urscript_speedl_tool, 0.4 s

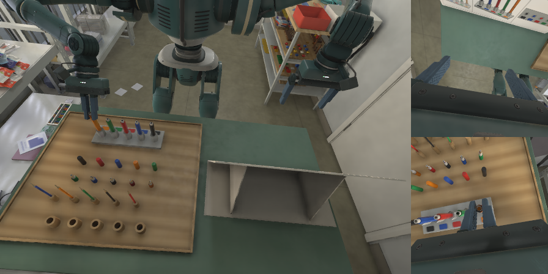R -330 493 425, -3 83 -56, -100 0 5, 12. L 327 377 429, 0 100 0, -100 0 6, 110. Base. Camera 1420, 7 80 59, 100 -9 0

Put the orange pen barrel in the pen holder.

speedl(in_tool([-0.026, -0.002, 0.039, 0.00, 0.00, 0.00]), a=5) # right
rq_move(255) # right
speedl(in_tool([0.000, 0.000, 0.000, 0.00, 0.00, 0.00]), a=5) # left
rq_move(0) # left
set_base([0.000, 0.000, 0.000])
